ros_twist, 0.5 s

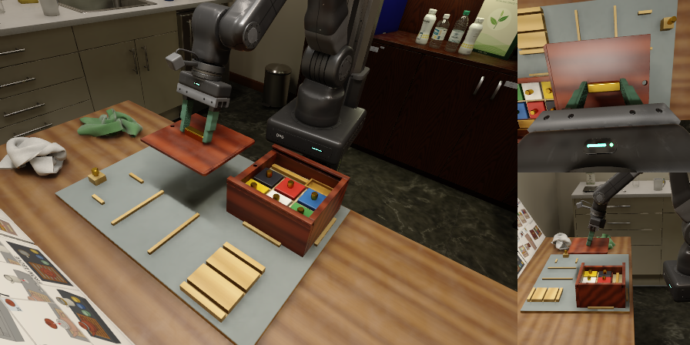R 506 -133 172, 31 -3 -95, -9 -100 0, 60. Base. Camera 974 274 539, -70 -36 -61, -51 86 8

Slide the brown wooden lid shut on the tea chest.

twist: {linear: {x: -0.129, y: 0.007, z: -0.086}, angular: {x: 0.00, y: 0.00, z: 0.00}}
gripper: {position: 0.050}
cmd_vel: {linear: {x: 0.000, y: 0.000}, angular: {z: 0.000}}
